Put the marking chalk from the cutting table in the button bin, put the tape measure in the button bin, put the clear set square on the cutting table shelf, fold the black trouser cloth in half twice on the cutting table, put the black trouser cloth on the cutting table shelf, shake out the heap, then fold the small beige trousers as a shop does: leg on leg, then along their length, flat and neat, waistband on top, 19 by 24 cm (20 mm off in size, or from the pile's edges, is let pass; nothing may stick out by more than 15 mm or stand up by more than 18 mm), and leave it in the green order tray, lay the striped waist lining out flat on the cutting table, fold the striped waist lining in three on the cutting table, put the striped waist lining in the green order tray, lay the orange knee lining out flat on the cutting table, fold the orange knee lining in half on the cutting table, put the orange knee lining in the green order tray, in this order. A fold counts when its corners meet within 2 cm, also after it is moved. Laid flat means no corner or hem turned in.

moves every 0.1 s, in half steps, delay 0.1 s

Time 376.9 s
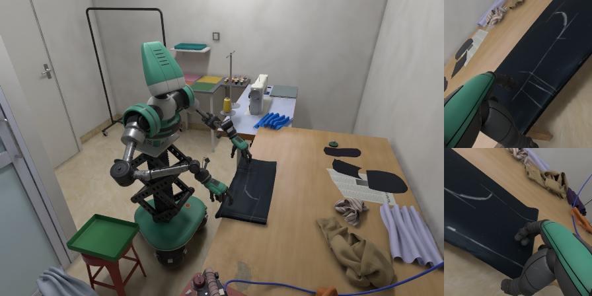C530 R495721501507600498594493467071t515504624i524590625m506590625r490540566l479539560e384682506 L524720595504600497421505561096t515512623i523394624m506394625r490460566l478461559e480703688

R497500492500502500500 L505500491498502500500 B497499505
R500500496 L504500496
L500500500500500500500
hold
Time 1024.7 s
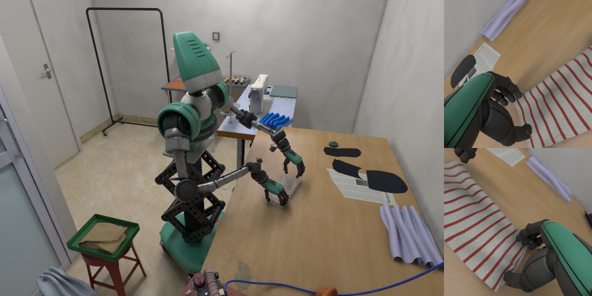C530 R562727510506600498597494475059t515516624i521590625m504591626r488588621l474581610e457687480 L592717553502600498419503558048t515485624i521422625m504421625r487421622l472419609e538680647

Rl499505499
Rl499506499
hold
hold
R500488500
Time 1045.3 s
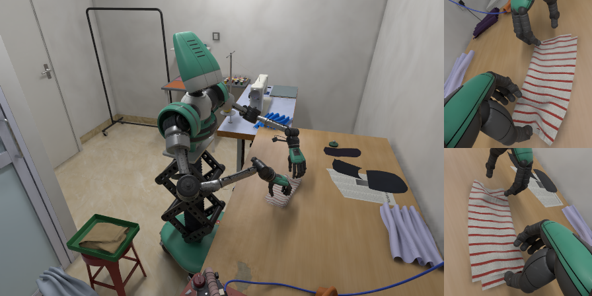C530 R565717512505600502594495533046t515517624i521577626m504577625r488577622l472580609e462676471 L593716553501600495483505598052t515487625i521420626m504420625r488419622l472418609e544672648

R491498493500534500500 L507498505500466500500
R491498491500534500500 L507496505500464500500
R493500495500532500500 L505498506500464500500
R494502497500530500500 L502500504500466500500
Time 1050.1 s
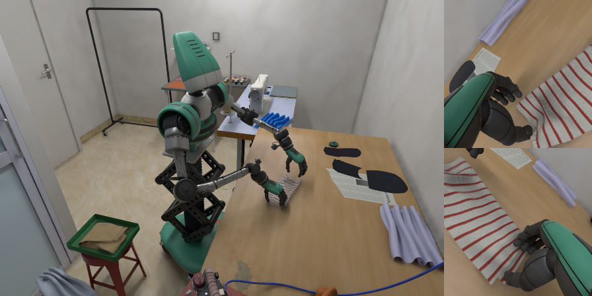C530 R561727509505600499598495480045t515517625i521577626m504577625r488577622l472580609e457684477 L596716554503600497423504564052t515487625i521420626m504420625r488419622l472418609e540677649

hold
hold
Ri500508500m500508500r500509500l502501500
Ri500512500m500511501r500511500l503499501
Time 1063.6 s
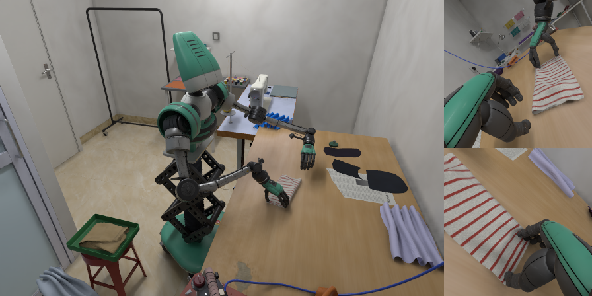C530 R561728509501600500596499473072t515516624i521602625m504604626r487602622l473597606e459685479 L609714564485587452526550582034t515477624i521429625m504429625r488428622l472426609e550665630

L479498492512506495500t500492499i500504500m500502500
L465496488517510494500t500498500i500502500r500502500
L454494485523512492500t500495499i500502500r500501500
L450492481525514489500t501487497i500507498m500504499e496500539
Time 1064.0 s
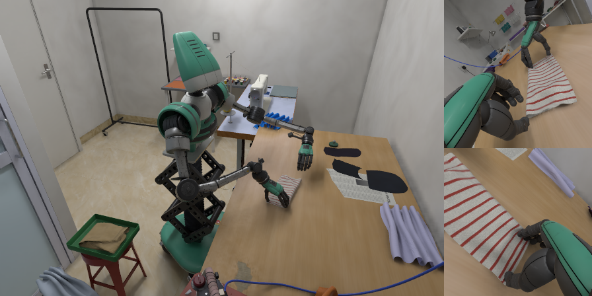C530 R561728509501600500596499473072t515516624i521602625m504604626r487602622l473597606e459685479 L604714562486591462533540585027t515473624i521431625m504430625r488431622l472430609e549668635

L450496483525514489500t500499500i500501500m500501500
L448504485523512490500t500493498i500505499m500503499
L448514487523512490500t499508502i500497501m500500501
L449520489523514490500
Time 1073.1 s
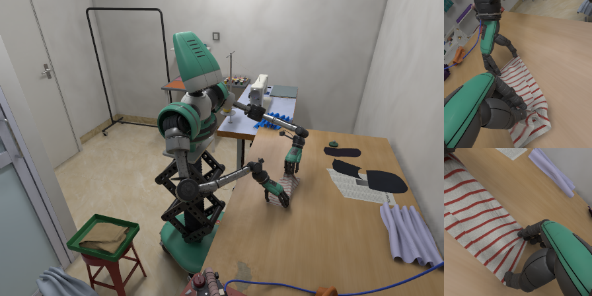C530 R561728509501600500596499473072t515516624i521602625m504604626r487602622l473598606e459685479 L587713554499600498553502585000t515459625i521448626m503451626r488453622l472451609e550665638

L528482479
L530484479
L530488479
L530490479
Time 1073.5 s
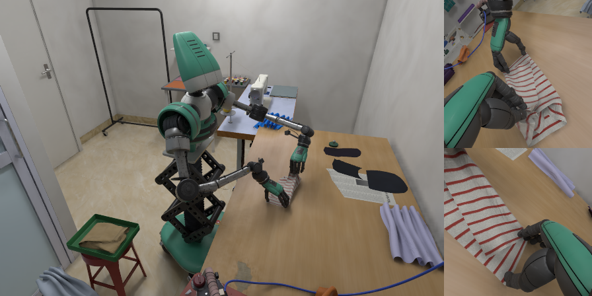C530 R561728509501600500596499473072t515516624i521602625m504604626r487602622l473598606e459685479 L593710550498600498553503585000t515459625i521448626m503451626r488453622l472451609e552662630

L532492477
L532492477
L524494481
L517494488
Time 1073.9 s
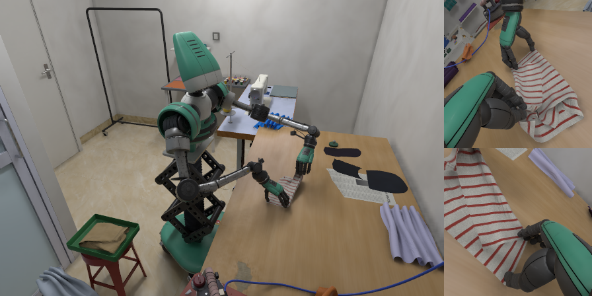C530 R561728509501600500596499473072t515516624i521602625m504604626r487602622l473598606e459685479 L600708545498600498553503585000t515459625i521448626m503451626r488453622l472451609e553657618

L510496495
hold
hold
hold
L506504495499498494500
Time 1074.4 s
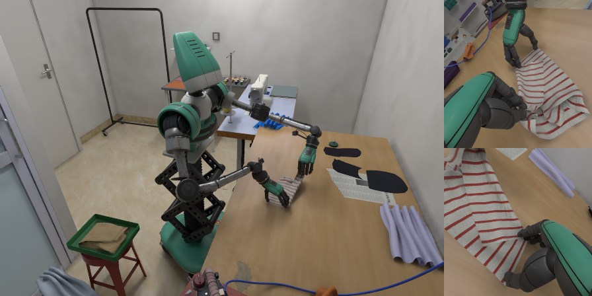C530 R561728509501600500596499473072t515516624i521602625m504604626r487602622l473598606e459685479 L601708544499600498553503585000t515459625i521448626m503451626r488453622l472451609e552654613

L515508492497496488500
L523512490494494483500
L529514485492492479500
L530518483492492477500
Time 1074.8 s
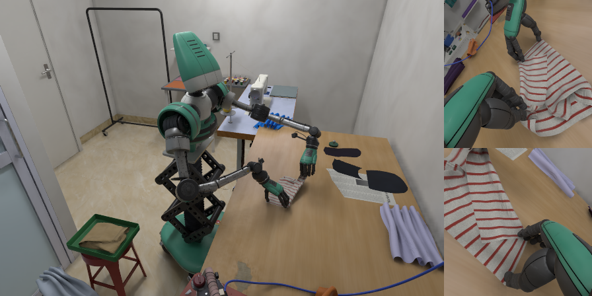C530 R561728509501600500596499473072t515516624i521602625m504604626r487602622l473598606e459685479 L605710542508600495550500587000t515459625i521448626m503451626r488453622l472451609e552655615

L531522485492492477500
L527528487492494479500
L525532487490496479500
L523534488490496481500
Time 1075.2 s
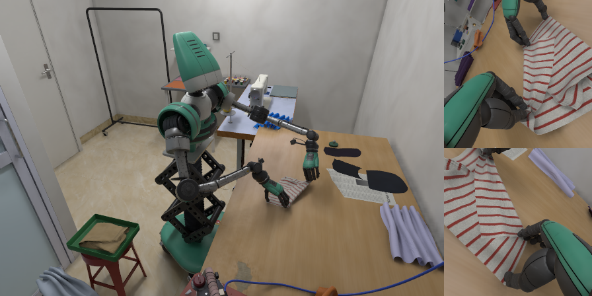C530 R561728509501600500596499473072t515516624i521602625m504604626r487602622l473598606e459685479 L612715538524596489545498589000t515459625i521448626m503451626r488453622l472451609e551659616

L523534488492494481500
L519526490494496485500
L513518493495498488500
L508510495
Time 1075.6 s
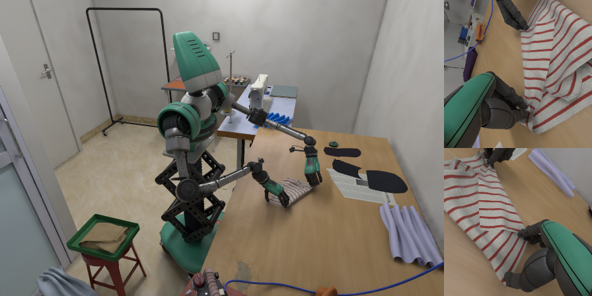C530 R561728509501600500596499473072t515516624i521602625m504604626r487602622l473598606e459685479 L617721536536592485542498591000t515459625i522447626m503451626r488453622l472451609e550662616

hold
L500500500
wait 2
L500502500t502479491i499511495m502503497r499495500l499496501
L500504500t501497497i500495500m501492499r499486501l500490501
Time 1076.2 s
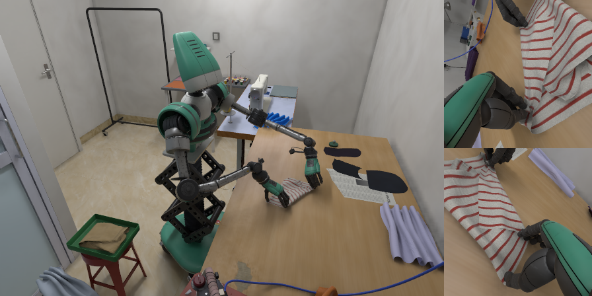C530 R561728509501600500596499473072t515516624i521602625m504604626r487602622l473598606e459685479 L617722535537591484542498591000t515459625i522447626m503451626r488453622l472451609e549663616

L500504500t500511499i499491499m500484501r500484500l500484500
L500504500t500514500i499488499m501487499r501490500l500488500
L500504500t500515501i499490499m501490500r501493499l501494499
L500504500t500506501i500495500m501497500r500496500l501495500
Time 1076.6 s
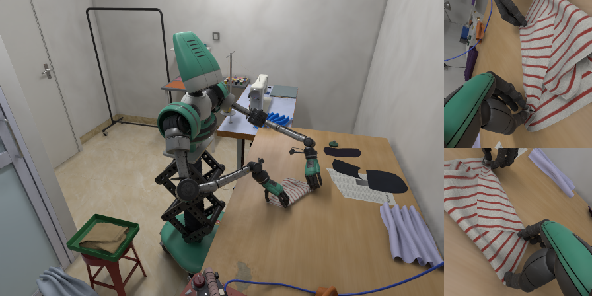C530 R561728509501600500596499473072t515516624i521602625m504604626r487602622l473598606e459685479 L617723535537591484542498591012t515466624i521440625m503438626r487439622l472437609e549663615

Lm500499500l501497500
Li500501500
Lm500501500
hold
hold
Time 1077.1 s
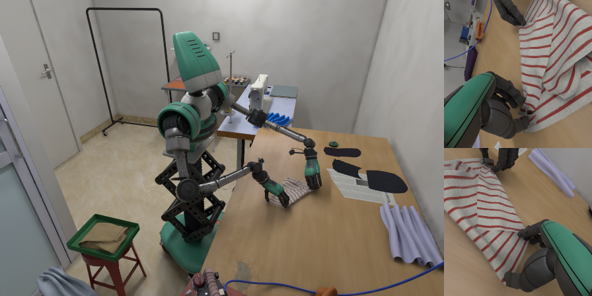C530 R561728509501600500596499473072t515516624i521602625m504604626r487602622l473598606e459685479 L617723535537591484542498591022t515472625i521435625m504435625r487435622l473433609e549663615

L496486502500498504500
L495472507501494510500
L493460511502490516500e512482521
L489456511502486518500
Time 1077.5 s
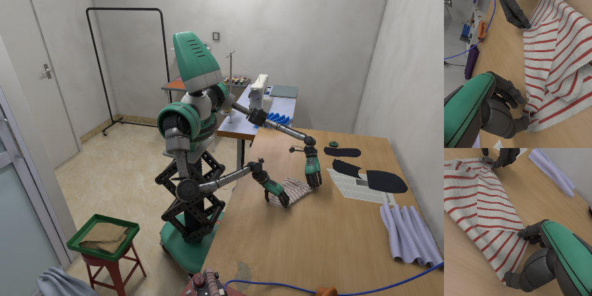C530 R561728509501600500596499473072t515516624i521602625m504604626r487602622l473598606e459685479 L617721536535593485540499591021t515472625i521435625m504435625r487435622l473433609e550663616

L489468513502478518500
L489486513500472518500
L487494513500468518500
L487496513500468516500
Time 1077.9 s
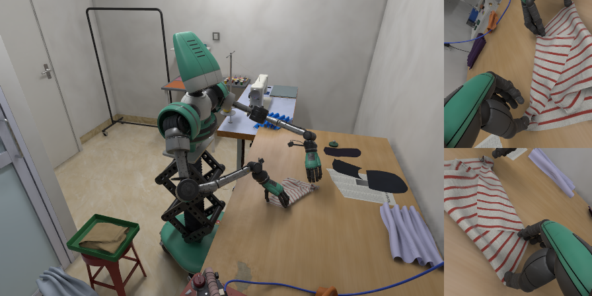C530 R561728509501600500596499473072t515516624i521602625m504604626r487602622l473598606e459685479 L614714539523597491523503597021t515472625i521435625m504435625r487435622l473433609e552661622

L489496511498468516500
L489496511498468516500
L489494513500468516500
L490496515500468516500
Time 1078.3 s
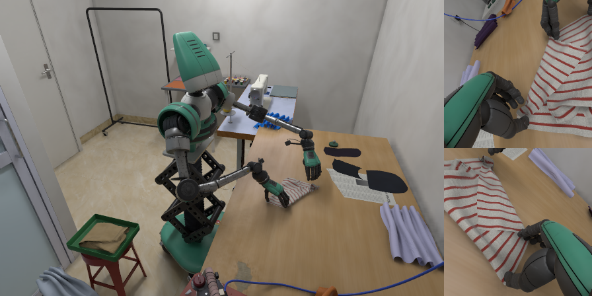C530 R561728509501600500596499473072t515516624i521602625m504604626r487602622l473598606e459686479 L611714542513599495499505600021t515472625i521435625m504435625r487435622l473433609e551663629

L489496513500468516500
L487496511500468516500e501496528
L487498511499468510500e499496532
L489502511499466506500
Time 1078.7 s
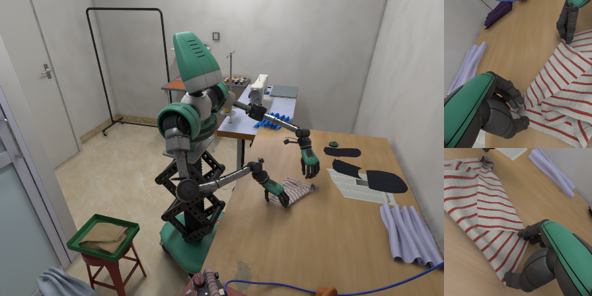C530 R561728509501600500596499473072t515516624i521602625m504604626r487602622l473598606e459686479 L608713545502600497475504597021t515472625i521435625m504435625r487435622l473433609e551663635

L487506511500464502500
L487506511500464502500
L487506511502466502500
L487506509502466502500
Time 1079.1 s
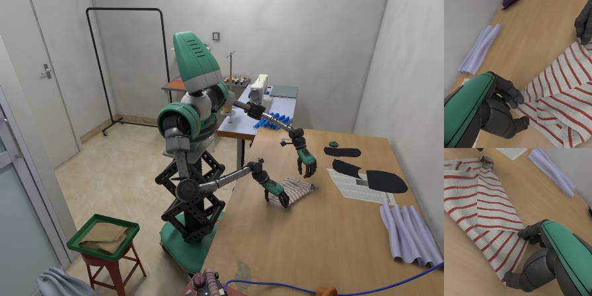C530 R561728509501600500596499473072t515516624i521602625m504604626r487602622l473598606e459686479 L606714548501600497451503587021t515472625i521435625m504435625r487435622l473433609e550664642

L489506509502464500500
L489506509500464500500
L489504509500472502500
L493502507500480502500
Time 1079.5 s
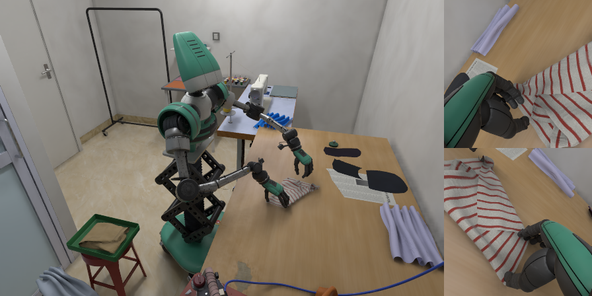C530 R561728509501600500596499473072t515516624i521602625m504604626r487602622l473598606e459686479 L603716550502600498430502572021t515472625i521435625m504435625r487435622l473433609e549666645

L496502502500488500500
hold
hold
hold
Lt497516499i500507500m500512496r500512497l501513497
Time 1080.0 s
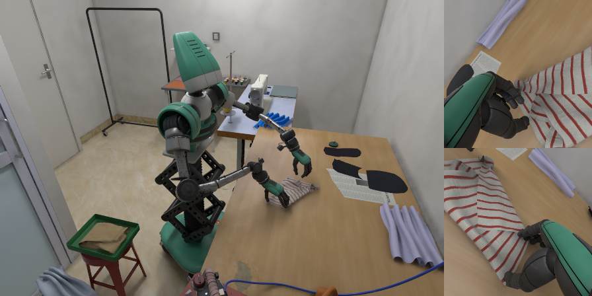C530 R561728509501600500596499473072t515516624i521602625m504604626r487602622l473598606e459686479 L602716551502600498425502566021t515472625i521435625m504435625r487435622l473433609e548667645

Lt495530499m500514493r500514495
Li500507500m500514493r501514494l502512497
Lm501513492r502513493l504511495
Lm501512491r502512492l505510495
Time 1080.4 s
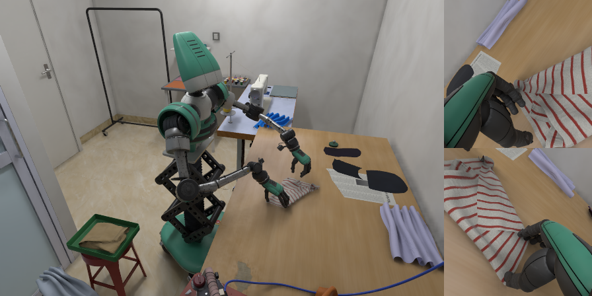C530 R561728509501600500596499473072t515516624i521602625m504604626r487602622l473598606e459686479 L602716551502600498425502566036t511496624i521441625m504449619r488448617l474446607e548667645

Lm500511491r502512492l505510494
Lm500509491r501511491l504509493
Lm500506492r501510491l504509493
Lm500504493r501507492l503507494
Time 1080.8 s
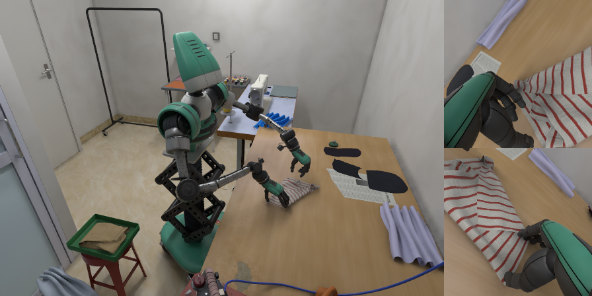C530 R561728509501600500596499473072t515516624i521602625m504604626r487602622l473598606e459686479 L602716551502600498425502566033t510501624i521443625m505462609r490463607l479458600e548667645

Lm500502494r501504494l503504495
Lm500501495r500502495l502502496
Lm501501495r500501496l502501496
Lm501500495r500500496l502501496
L500504502500496500500m500500495r500500496l502501496
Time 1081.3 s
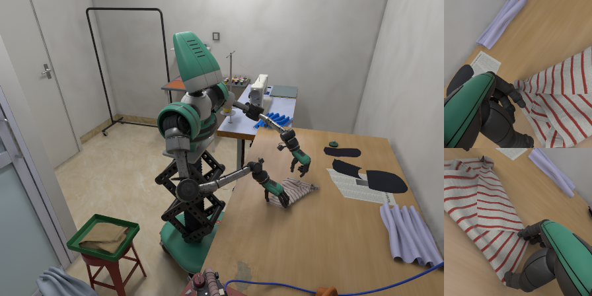C530 R561728509501600500596499473072t515516624i521602625m504604626r487602622l473598606e459686479 L602716551502600498425502566031t510502624i521443625m506467598r491471596l480465591e548667645

L500508504500492500500m500500495r500500496l502501496
L498514504500488500500m500500496r500500496l502501496
L496518504500486500500r500500496l502501495
L496520504502488500500r500500496l502501495
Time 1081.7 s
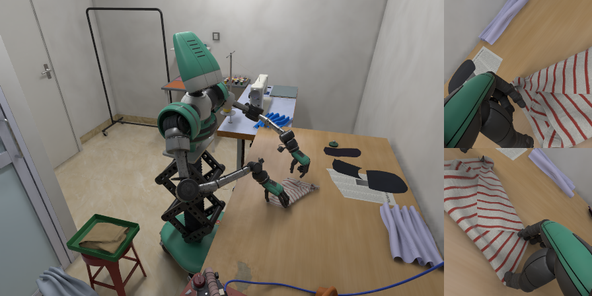C530 R561728509501600500596499473072t515516624i521602625m504604626r487602622l473598606e459686479 L602718551502600498421502561032t510502624i521443625m506467592r491471591l480467587e548668645

L498522504502492500500r500499496l502501495e500502496
L500522502500496500500r500499496l502500495
L500520500r500499496l502500496
L498518500r500499496l502500496
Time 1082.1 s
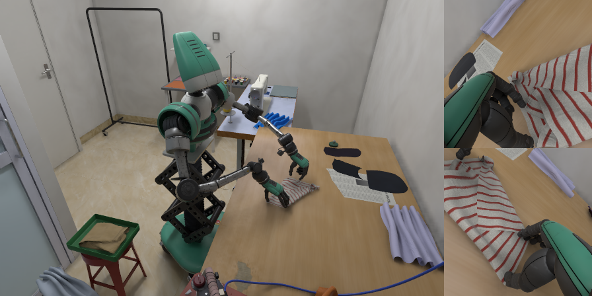C530 R561728509501600500596499473072t515516624i521602625m504604626r487602622l473598606e459685479 L602723552502600499418502557032t510502624i521443625m506467591r491470585l481468581e547669645

L500512500l502500497
hold
hold
hold
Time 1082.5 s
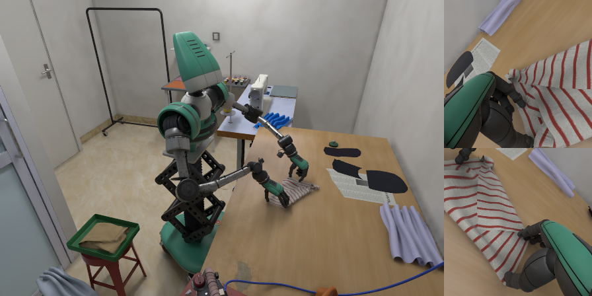C530 R561728509501600500596499473072t515516624i521602625m504604626r487602622l473598606e459685479 L602725552502600499418502557032t510502624i521443625m506467591r492470582l481468577e547670644

L500500500
L500502500
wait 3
L500502500
hold
hold
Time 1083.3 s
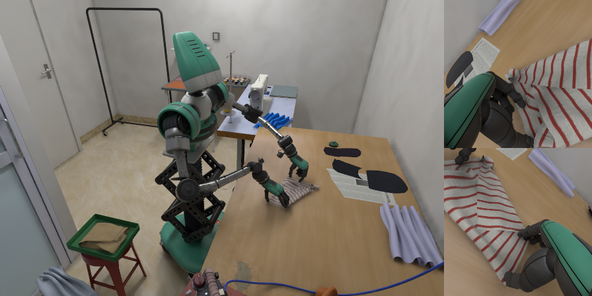C530 R561728509501600500596499473072t515516624i521602625m504604626r487602622l473598606e459685479 L602725552502600499418502557032t510502624i521443625m506467591r492470582l481468577e546670644

hold
L500502500
hold
L500502500
hold
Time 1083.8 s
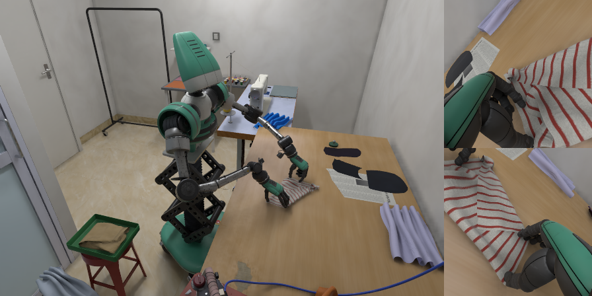C530 R561728509501600500596499473072t515516624i521602625m504604626r487602622l473598606e459685479 L602726552502600499418502557032t510502624i521443625m506467591r492470582l481468577e546670644

hold
hold
L500502498
hold
L500502500
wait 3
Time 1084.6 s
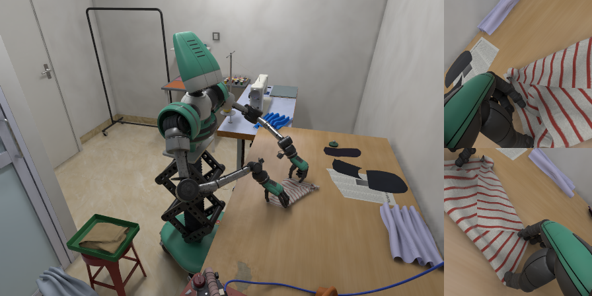C530 R561728509501600500596499473072t515516624i521602625m504604626r487602622l473598606e459685479 L602727552502600499418502557032t510502624i521443625m506467591r492470582l481468577e546670644

hold
L500502500
hold
hold
hold
L498502500
L498504500
L500504500
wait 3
L500502500
hold
hold
Li500493500
hold
hold
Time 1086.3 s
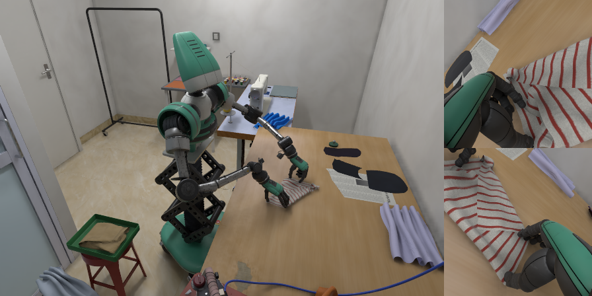C530 R561728509501600500596499473072t515516624i521602625m504604626r487602622l473598606e459685479 L602727552502600499418502557032t510502624i521443625m506467591r492470582l481468577e546670644

Li500491500
Li500491501
Li500490501
Li500492501
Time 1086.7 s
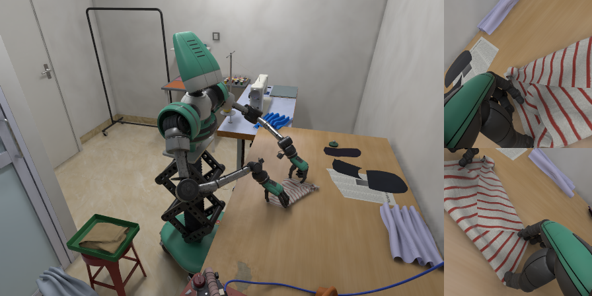C530 R561728509501600500596499473072t515516624i521602625m504604626r487602622l473598606e459685479 L602727552501600499418502557037t510502624i521433625m506467591r492470582l481468577e546670644

hold
hold
Li500497500
hold
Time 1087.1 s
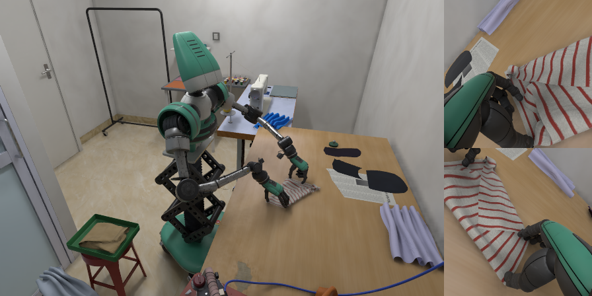C530 R561728509501600500596499473072t515516624i521602625m504604626r487602622l473598606e459685479 L602727552502600499418502557039t510502624i521428625m506467591r492470582l481468577e546670644

hold
L502500504500492500500
L503500506500486500500
L505500506500484498500
L505500506500484498500
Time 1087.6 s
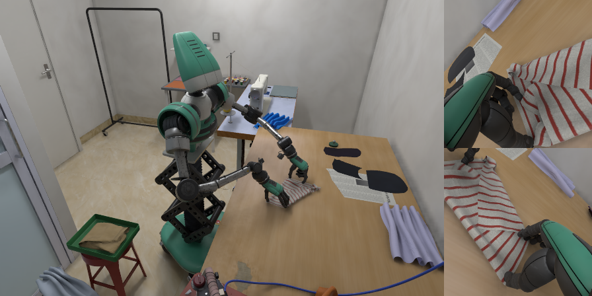C530 R561728509501600500596499473072t515516624i521602625m504604626r487602622l473598606e459685479 L602727553502600499414502552040t510502624i521426625m506467591r492470582l481468577e546671644

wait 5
L500502500
hold
hold
Li500485500
hold
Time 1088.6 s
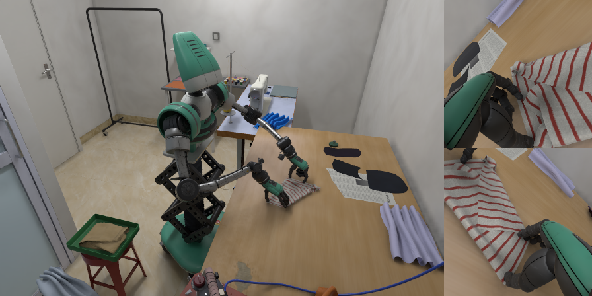C530 R561728509501600500596499473072t515516624i521602625m504604626r487602622l473598606e459685479 L603727553502600499412503547041t510502624i521425625m506467591r492470582l481468577e546672643

Li500486500
hold
hold
hold
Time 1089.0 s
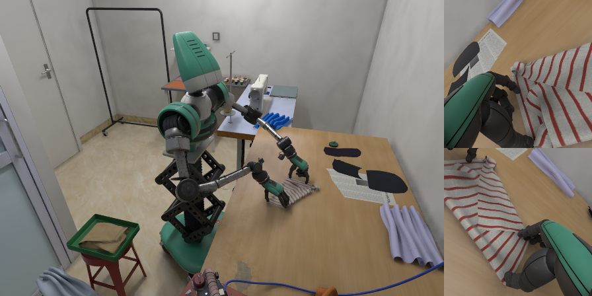C530 R561728509501600500596499473072t515516624i521602625m504604626r487602622l473598606e459685479 L603727553502600499412502547049t510502624i521409626m506467591r492470582l481468577e546672643

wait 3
L500492500
L500480500
L502470500
L500472500
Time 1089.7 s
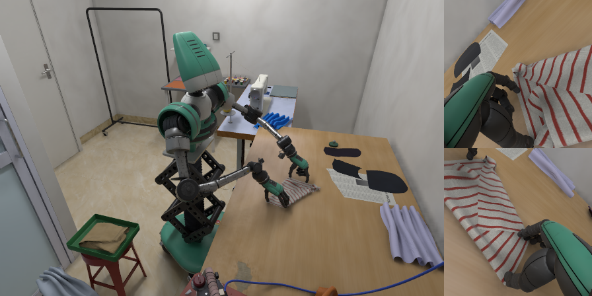C530 R561728509501600500596499473072t515516624i521602625m504604626r487602622l473598606e459685479 L603725553502600499412503547049t510502624i521409626m506467591r492470582l481468577e546671644

L500482500
hold
hold
hold
Li500514500
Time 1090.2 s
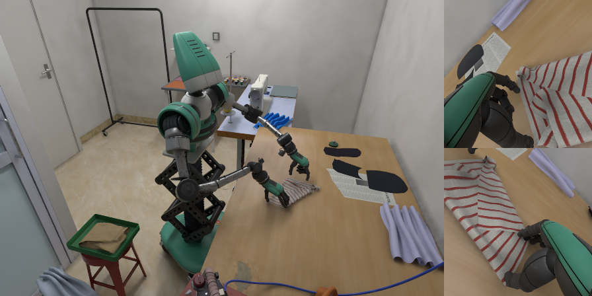C530 R561728509501600500596499473072t515516624i521602625m504604626r487602622l473598606e459685479 L603721553503600499412503547049t510502624i521409626m506467591r492470582l481468577e546670644

Li501512501
Li502508502
Li501507502
Li500508501
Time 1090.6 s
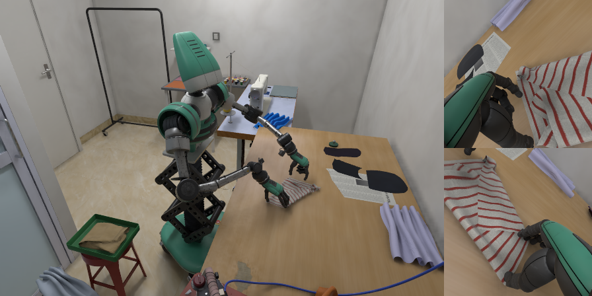C530 R561728509501600500596499473072t515516624i521602625m504604626r487602622l473598606e459685479 L603721553503600499412503547043t510502624i522420627m506467591r492470582l481468577e546670644

Li499511500
Li499512499
Li499512498
Li499512498
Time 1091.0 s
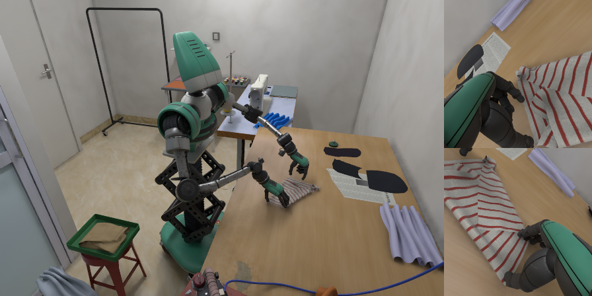C530 R561728509501600500596499473072t515516624i521602625m504604626r487602622l473598606e459685479 L603721553503600499412503547037t510502624i521433627m506467591r492470582l481468577e546670644

hold
Li500504499
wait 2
L498500496500502500500
L493500493500506500500
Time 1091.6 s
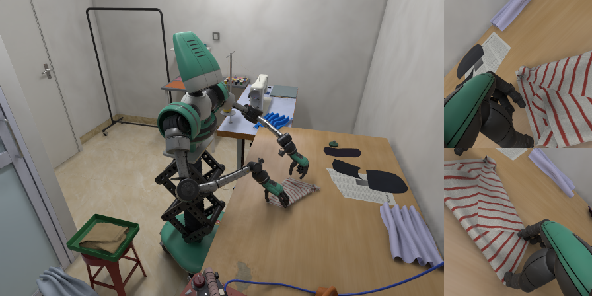C530 R561728509501600500596499473072t515516624i521602625m504604626r487602622l473598606e459685479 L603721553503600499412503547031t510502624i521443625m506467591r492470582l481468577e546670644

L489500491500510502500
L487502489500514502500
L489506491500512500500
L491512495500506500500
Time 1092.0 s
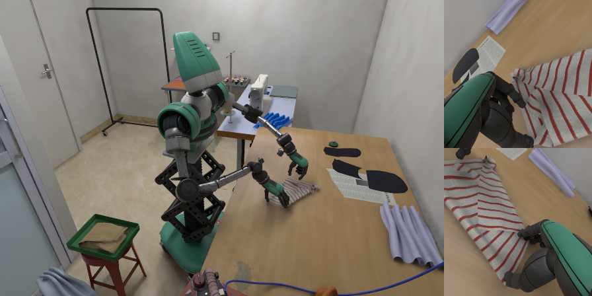C530 R561728509501600500596499473072t515516624i521602625m504604626r487602622l473598606e459685479 L601721551502600499415502553031t510502624i521443625m506467591r492470582l481468577e546670644

L496518498
L500520498500502500500
L500516500
L500510500
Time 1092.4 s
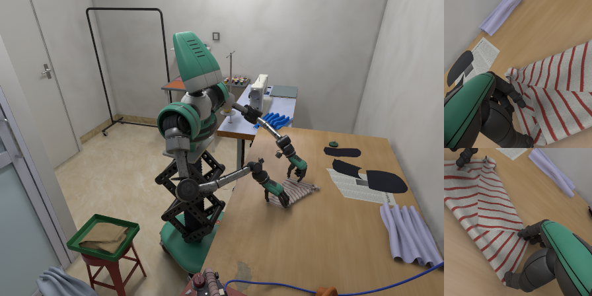C530 R561728509501600500596499473072t515516624i521602625m504604626r487602622l473598606e459685479 L600724551502600499417502555031t510502624i521443625m506467591r492470582l481468577e546671644

L500506500
hold
hold
hold
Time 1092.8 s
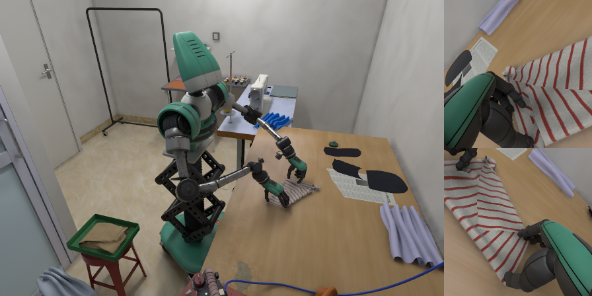C530 R561728509501600500596499473072t515516624i521602625m504604626r487602622l473598606e459685479 L600726551502600499417502556032t510502624i521443625m506467591r492470582l481468577e546672643

L500500500
L500502500
hold
hold
L500502500
L500504500
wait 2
L500504504500492500500e502496500
L503504506500486500500
L503504506500488500500
